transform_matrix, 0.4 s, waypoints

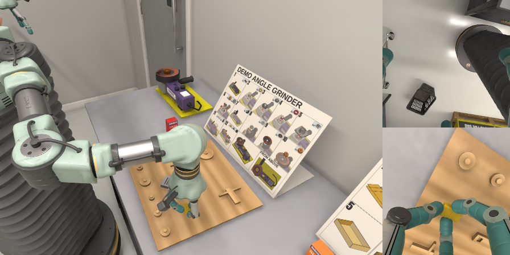R -62 -732 76, -1 0 -100, 73 68 -1, 14, tips 0 -13 146, 15 8 146, -13 8 146. L 392 226 338, 0 0 -100, 0 -100 0, 142, tips 0 82 147, 71 -41 147, -71 -41 147. Base. Camera -439 -868 663, 75 25 -61, 31 -95 0
right matrix: -0.680 0.733 -0.005 -0.062 0.733 0.680 -0.003 -0.732 0.001 -0.006 -1.000 0.076; gripper: 0.014; thumb: 0.000 -0.013 0.146; index: 0.015 0.008 0.146; middle: -0.013 0.008 0.146
left matrix: 1.000 0.000 -0.002 0.392 0.000 -1.000 0.000 0.226 -0.002 0.000 -1.000 0.338; gripper: 0.142; thumb: 0.000 0.082 0.147; index: 0.071 -0.041 0.147; middle: -0.071 -0.041 0.147
base: 0.000 0.000 0.000

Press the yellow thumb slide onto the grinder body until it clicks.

right matrix: -0.691 0.723 -0.003 0.075 0.723 0.691 0.007 -0.672 0.007 0.002 -1.000 0.149; gripper: 0.000; thumb: 0.000 0.002 0.137; index: -0.006 -0.002 0.133; middle: 0.008 -0.003 0.133
left matrix: 1.000 0.000 -0.002 0.392 0.000 -1.000 0.000 0.226 -0.002 0.000 -1.000 0.337
